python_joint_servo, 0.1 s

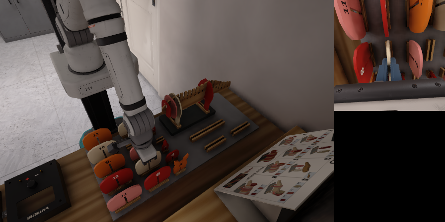R joints -1 44 111 0 25 92, 552 12 880, -1 0 -100, -100 1 1, 5. Torso joints 591. Base. Camera 853 -107 1495, -55 38 -74, 55 84 3
arm.servo_j([-0.024, 0.764, 1.946, 0.000, 0.436, 1.609])
arm.gripper.move(0.005)
torso.move(0.591)
base.move(0.000, 0.000, 0.000)

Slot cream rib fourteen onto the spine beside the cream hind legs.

arm.servo_j([-0.024, 0.726, 1.956, 0.000, 0.465, 1.601])
arm.gripper.move(0.000)
